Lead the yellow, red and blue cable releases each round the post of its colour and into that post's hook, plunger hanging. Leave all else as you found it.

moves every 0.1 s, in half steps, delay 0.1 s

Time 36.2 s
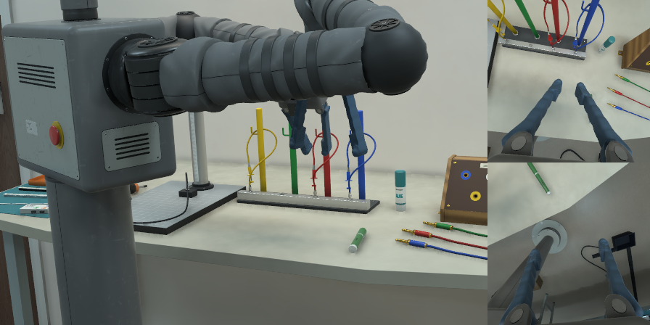C513 R534578606500600500574500433124e548529525 L536595688522589540588500452030e467529725

hold
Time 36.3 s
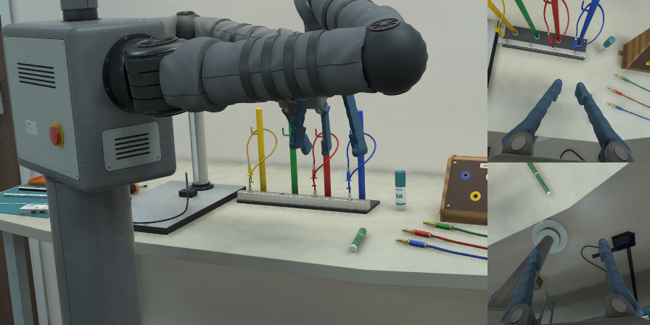C513 R534578606500600500574500433124e548529525 L536595688522589540588500452030e467529725

done
